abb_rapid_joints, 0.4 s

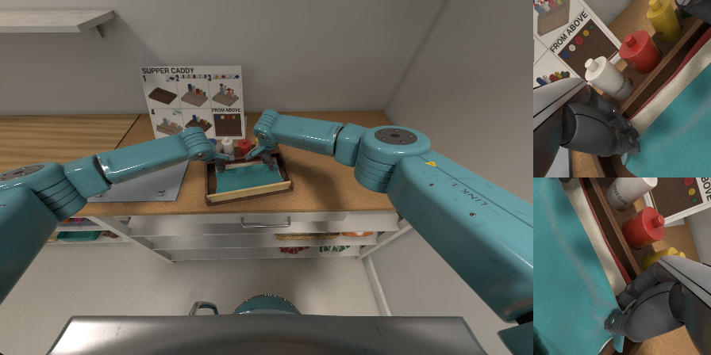R joints 84 -1 -97 51 62 -64 31, 595 -11 853, -15 -31 -94, 88 40 -27, 0, tips 16 37 125, 23 50 126, 3 45 125. L joints 72 35 -83 89 38 -65 66, 585 171 853, -5 -1 -100, -100 -5 5, 0, tips 16 -38 126, 22 -50 126, 3 -45 125. Torso joints 309. Base. Head 0 52. Camera 143 0 1357, 62 0 -79, 0 -100 0
T_ROB_R: MoveAbsJ [84.0,-1.1,-97.3,51.2,62.0,-63.8,31.3], vmax, fine, tool0;
T_ROB_R: g_MoveTo 0.0;
T_ROB_R: Set_thumb [15.9,37.4,124.9];
T_ROB_R: Set_index [23.1,49.7,125.5];
T_ROB_R: Set_middle [2.8,45.0,124.8];
T_ROB_L: MoveAbsJ [72.3,34.6,-83.0,88.6,38.5,-65.5,66.3], vmax, fine, tool0;
T_ROB_L: g_MoveTo 0.0;
T_ROB_L: Set_thumb [15.6,-37.6,126.4];
T_ROB_L: Set_index [22.1,-49.8,125.5];
T_ROB_L: Set_middle [2.9,-44.8,124.5];
Set_torso [309.1];
Set_base [0.0,0.0,0.0];
Set_head [0.1,52.0];

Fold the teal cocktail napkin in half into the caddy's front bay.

T_ROB_R: MoveAbsJ [83.8,-0.5,-97.5,52.6,61.5,-64.1,32.3], vmax, fine, tool0;
T_ROB_R: Set_thumb [17.8,63.7,114.1];
T_ROB_R: Set_index [18.6,32.3,117.1];
T_ROB_R: Set_middle [4.5,38.1,120.7];
T_ROB_L: MoveAbsJ [71.9,34.5,-83.0,88.3,38.2,-65.2,66.3], vmax, fine, tool0;
T_ROB_L: Set_thumb [18.0,-70.1,112.6];
T_ROB_L: Set_index [18.7,-30.5,116.4];
T_ROB_L: Set_middle [4.7,-38.0,120.3];
Set_base [0.2,-0.2,0.0];
Set_head [0.0,52.0];
